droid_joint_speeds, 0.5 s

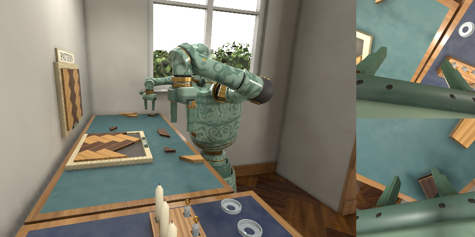R joints 93 118 -83 125 -118 101 -58, 281 -522 82, 1 1 -100, 56 -83 0, 64. L joints 120 73 -86 94 152 -142 78, 482 456 214, -1 0 -100, 0 100 0, 110. Torso joints 212. Base. Camera 774 1027 378, -43 -87 -23, -90 43 3

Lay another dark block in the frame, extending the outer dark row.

[-0.07, 0.19, -0.16, -0.27, 0.10, -0.25, -0.71, 0.42, -0.01, 0.00, 0.00, 0.00, -0.01, 0.01, -0.01, 0.00, 0.002, 0.000, 0.000, 0.000]
